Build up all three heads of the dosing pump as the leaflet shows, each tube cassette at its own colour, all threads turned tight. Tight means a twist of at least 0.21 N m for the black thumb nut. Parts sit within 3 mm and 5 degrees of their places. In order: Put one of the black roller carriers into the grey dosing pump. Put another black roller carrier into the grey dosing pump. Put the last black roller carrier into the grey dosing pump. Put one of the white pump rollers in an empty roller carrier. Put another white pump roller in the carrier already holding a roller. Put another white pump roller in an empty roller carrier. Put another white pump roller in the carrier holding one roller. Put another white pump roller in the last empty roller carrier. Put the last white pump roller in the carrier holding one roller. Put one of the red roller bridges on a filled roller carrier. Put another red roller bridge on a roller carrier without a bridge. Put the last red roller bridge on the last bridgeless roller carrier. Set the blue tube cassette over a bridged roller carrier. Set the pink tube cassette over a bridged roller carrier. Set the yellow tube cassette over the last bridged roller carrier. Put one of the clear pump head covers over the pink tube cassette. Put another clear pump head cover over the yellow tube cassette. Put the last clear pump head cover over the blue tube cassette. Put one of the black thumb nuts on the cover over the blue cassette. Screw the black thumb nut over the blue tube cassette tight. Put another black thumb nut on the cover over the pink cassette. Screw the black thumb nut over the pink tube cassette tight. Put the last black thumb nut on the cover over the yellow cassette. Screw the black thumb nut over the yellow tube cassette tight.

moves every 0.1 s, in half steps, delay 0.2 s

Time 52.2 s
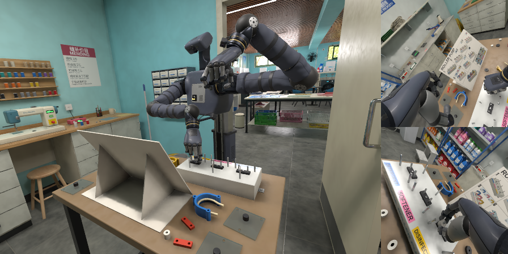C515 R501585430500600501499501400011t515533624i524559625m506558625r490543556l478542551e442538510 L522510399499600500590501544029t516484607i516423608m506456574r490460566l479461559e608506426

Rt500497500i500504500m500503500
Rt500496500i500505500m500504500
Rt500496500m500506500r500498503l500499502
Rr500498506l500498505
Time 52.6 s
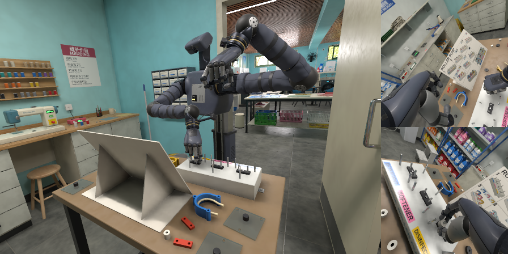C515 R501586430500600501499501400018t515530625i524563625m506562625r490543556l478542551e442538510 L522510399499600500590501544029t516484607i516423608m506456574r490460566l479461559e608506426

Rt500499500i500502501r500499504l500499504
Rr500500503
Rr500500502l500500502
R500496500
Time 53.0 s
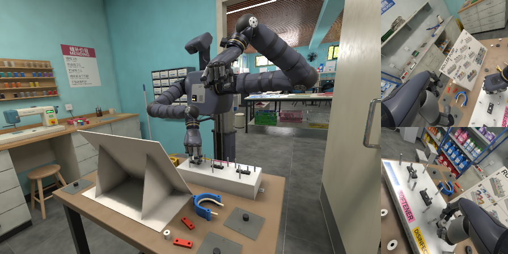C515 R501586430500600501499501400024t515527625i524566626m506566625r490541561l478540556e442538510 L522510399499600500590501544029t516484607i516423608m506456574r490460566l479461559e608506426

R501492502t500499500i500501500m500502500r500500502
R499478503500502500500r500500502l501500502
R495464503500506500500r500500502
R482448505500512500500r500500502
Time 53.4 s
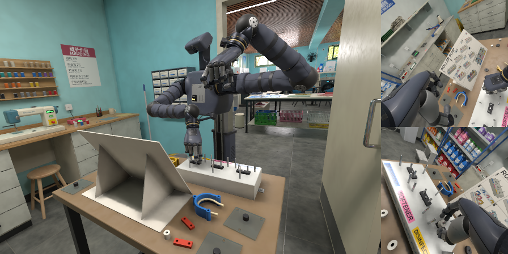C515 R501582430500600501497501400026t515526625i524567626m506568625r490541564l478540558e442537510 L522510399499600500590501544029t516484607i516423608m506456574r490460566l479461559e608506426

R466440509500520500500
R439446517500526500500r500499501l500499501e459460513
R413462525500530500500r500499501e443452524
R399482528500532500500e439470538
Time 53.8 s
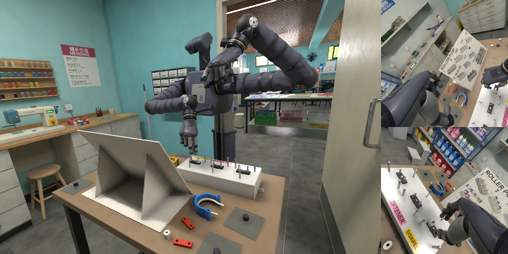C515 R494572432500600500485500401026t515526624i524567626m506568625r490541565l479540559e437531511 L522510399499600500590501544029t516484607i516423608m506456574r490460566l479461559e608505426

R395498530500532500500e445494546
R395510530500532500500e450504550
R397516529501530502500
R397522529503530501500
